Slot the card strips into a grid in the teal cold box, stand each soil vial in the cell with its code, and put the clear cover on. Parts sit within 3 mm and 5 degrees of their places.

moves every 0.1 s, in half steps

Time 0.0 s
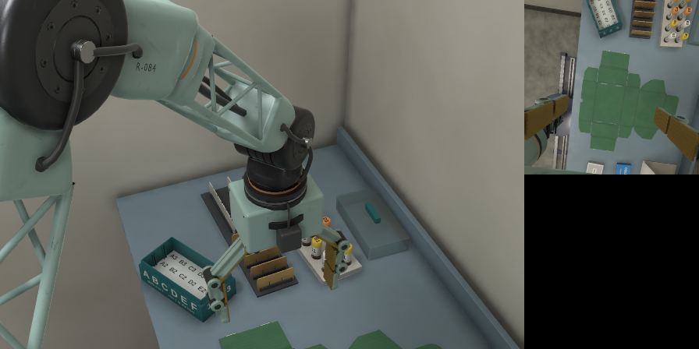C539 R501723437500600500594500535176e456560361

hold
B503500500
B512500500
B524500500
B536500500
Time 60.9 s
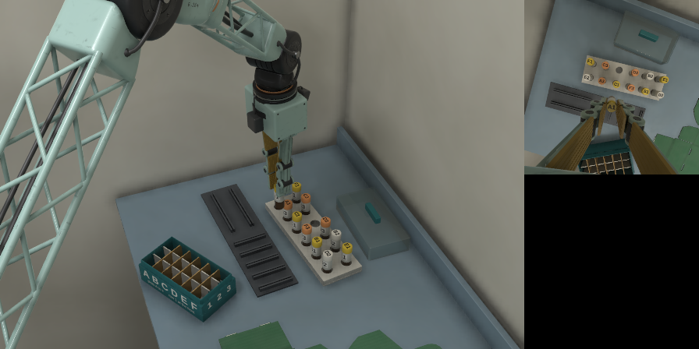C539 R499751545502600501554500416022e453597462

R393500456498486503500
R393502456496486505500
R392502455496486505500
R392502455496486505500
R393502453498486503500
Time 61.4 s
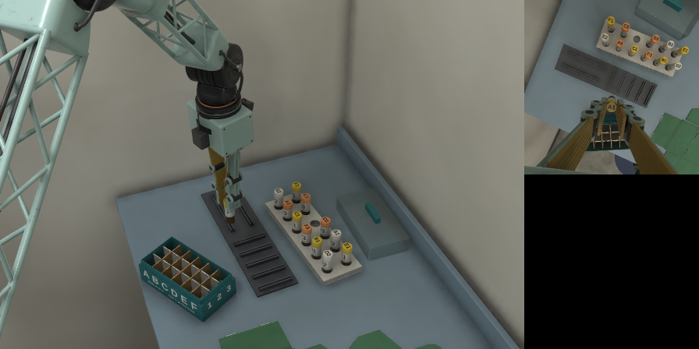C539 R471751533501600501564500423022e438584456

R394502454498486503500
R393502456496486502500
R390502456496486502500
R392502455496486505500
R398502457496486505500
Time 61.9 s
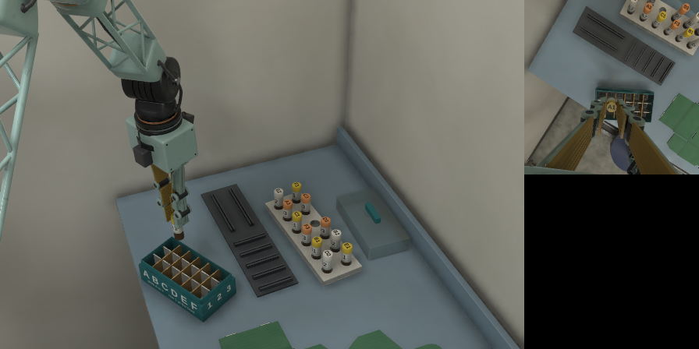C539 R444751521502600501573499432022e422575451

R412504465498488503500
R427510471498492503500
R456514482498494503500
R483518493
R497514500
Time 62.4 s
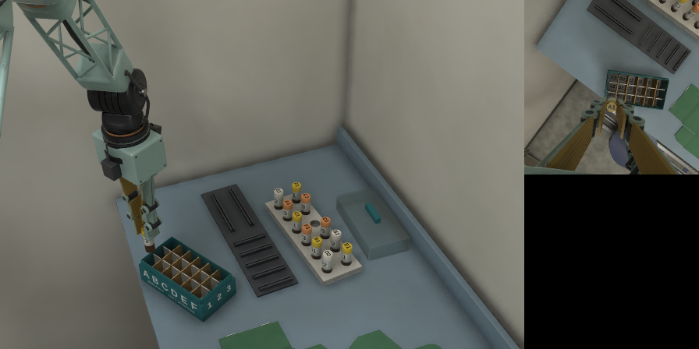C539 R431754516501600500577499436022e414572450

hold
hold
R500518500
R499536502
R500552503
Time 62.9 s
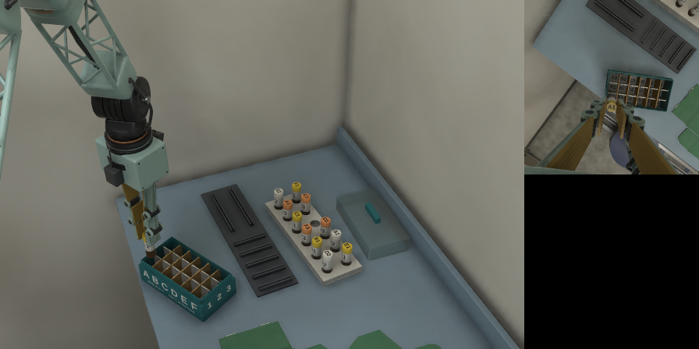C539 R431759516500600499577500436022e416575453

R500552500
R500552500
R498548499
R500534500
R501522498
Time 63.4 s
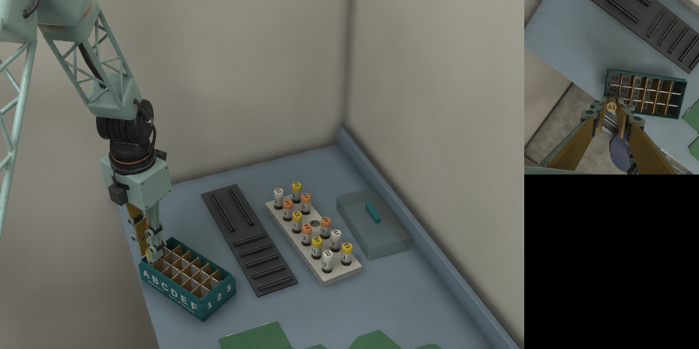C539 R431771516500600500577499436022e417582462

hold
hold
hold
R499500502500500500510
hold
hold
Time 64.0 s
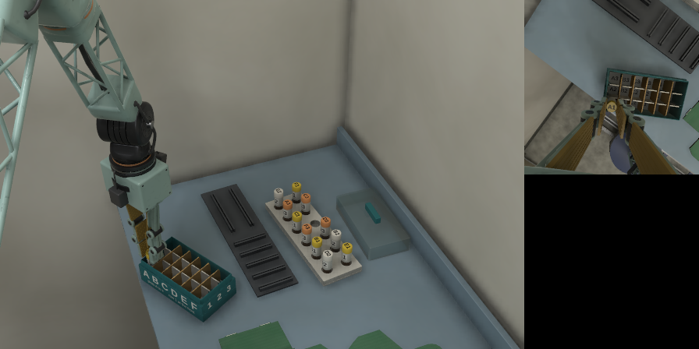C539 R431771516500600500577500436022e418583462

hold
hold
hold
R500488500
R502464501
R519450514500504500500
